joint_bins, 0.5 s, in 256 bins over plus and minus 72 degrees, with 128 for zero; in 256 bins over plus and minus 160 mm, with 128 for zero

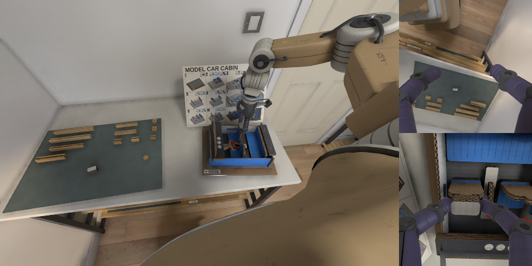R joints 97 58 -116 94 -69 1 -22, 369 -432 132, 0 0 -100, -85 53 0, 29, tips 0 -23 146, 0 23 147. L joints 10 143 49 130 -76 73 69, 179 297 503, 0 1 -100, 4 100 1, 60, tips 0 39 146, 0 -38 146. Torso joints 588. Base. Head -31 52. Camera 80 -40 651, 53 -32 -78, -52 -85 0

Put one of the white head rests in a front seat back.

125 127 128 126 131 127 127 29 128 128 128 128 128 128 128 128 128 128 128 128 128 122 128 128 128 128 128 128 128 128 128 128 128 128
